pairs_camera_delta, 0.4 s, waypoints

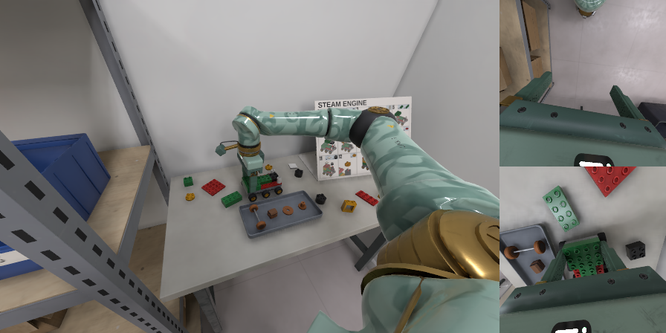R -3 53 573, -1 81 59, -34 -55 76, 62. L -401 420 -108, 1 81 59, 20 57 -79, 110. Base. Head -42 36. Camera 429, 0 -81 -59

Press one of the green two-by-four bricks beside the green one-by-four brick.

R: position x=+3 y=+13 z=+10 rotation rx=-0.2 ry=+0.3 rz=-0.5 grip=-10 | L: position x=+0 y=-2 z=+1 rotation rx=-0.1 ry=+0.0 rz=+0.0 | head pan=+0.0 tilt=-0.1
